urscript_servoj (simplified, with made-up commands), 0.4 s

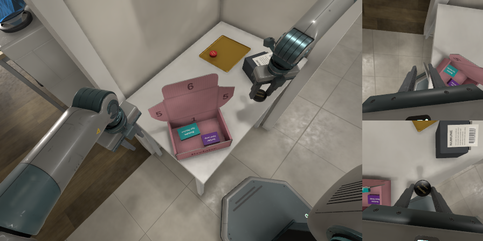R joints 107 34 -117 132 -98 73 -56, 473 -159 922, 13 -6 -99, -46 -89 0, 57. L joints 116 57 -120 111 -82 73 -106, 578 341 983, 9 -4 -99, 40 -91 8, 40. Torso joints 692. Base. Camera 267 304 1539, 44 -20 -88, -58 -81 -10
right: servoj([1.8758, 0.6014, -2.0336, 2.3071, -1.7044, 1.2687, -0.9687])
right: rq_move(142)
left: servoj([2.0213, 0.9876, -2.0869, 1.9337, -1.4352, 1.2706, -1.8459])
left: rq_move(175)
set_torso([0.692])
set_base([0.000, 0.000, 0.0000])

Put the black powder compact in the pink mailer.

right: servoj([1.8503, 0.2992, -1.9517, 2.2230, -1.6443, 1.2696, -0.8257])
right: rq_move(147)
